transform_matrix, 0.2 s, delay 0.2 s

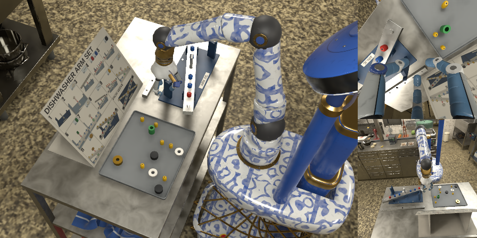R 455 -55 143, 0 0 -100, 94 35 0, 39, tips 0 -28 146, 24 14 147, -24 14 147. Base. Camera 82 837 1360, 18 -53 -83, -93 -37 3
matrix: -0.351 0.936 0.004 0.455 0.936 0.351 0.001 -0.055 -0.001 0.004 -1.000 0.143; gripper: 0.039; thumb: 0.000 -0.028 0.146; index: 0.024 0.014 0.147; middle: -0.024 0.014 0.147
base: 0.000 0.000 0.000

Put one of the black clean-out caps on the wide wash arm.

matrix: -0.439 0.899 0.002 0.433 0.899 0.439 0.004 0.047 0.002 0.003 -1.000 0.128; thumb: 0.000 -0.027 0.146; middle: -0.024 0.013 0.147
